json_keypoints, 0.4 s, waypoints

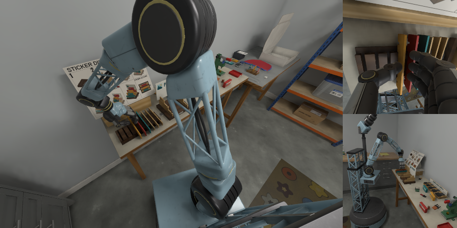R 528 318 930, 13 -32 -94, 35 -87 34, 14, tips 0 -6 172, 30 30 179, 0 31 178, -30 30 178. Base. Camera 16 183 1508, 65 -18 -74, -27 -96 0
{"arm": {"points": [511.6, 355.9, 1042.3, 521.6, 332.5, 923.8, 533.5, 303.2, 935.4], "thumb": [0.0, -6.4, 172.4], "index": [30.3, 30.1, 178.5], "middle": [0.0, 30.6, 178.1], "ring": [-30.3, 30.1, 178.4]}, "base": [0.0, 0.0, 0.000]}

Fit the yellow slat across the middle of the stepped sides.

{"arm": {"points": [512.5, 353.4, 1021.4, 522.1, 330.9, 902.8, 533.7, 302.1, 913.8], "thumb": [0.0, -6.3, 172.5], "index": [30.3, 29.5, 178.4], "middle": [0.0, 30.6, 178.9], "ring": [-30.3, 30.0, 178.5]}}
